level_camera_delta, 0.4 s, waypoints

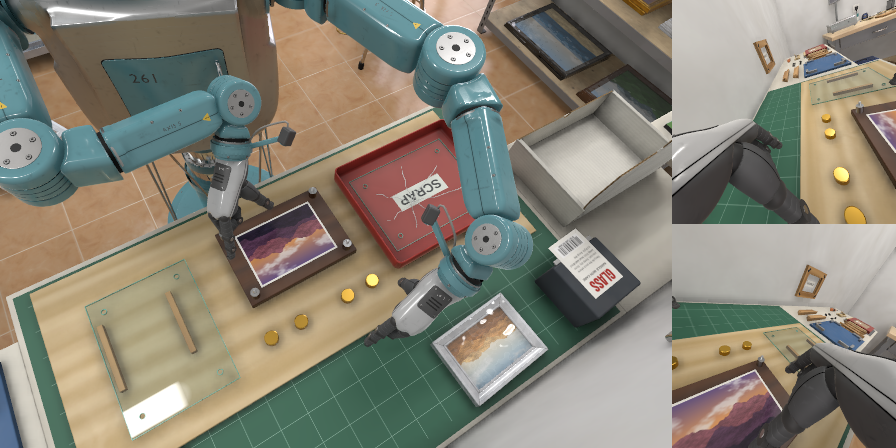R -111 679 325, 28 94 -17, -52 0 -86, 70, tips 15 -12 123, 16 102 125, 6 43 75. L 126 679 181, -28 94 18, 52 0 85, 71, tips 15 12 123, 15 -104 124, 6 -44 74. Base. Camera 768, 6 89 45, 100 -6 0

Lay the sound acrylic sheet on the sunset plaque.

R500500500500500500501t500500500i500503499m500500500 L500500500500500500499t500500500i500499500m500500500 B512492365
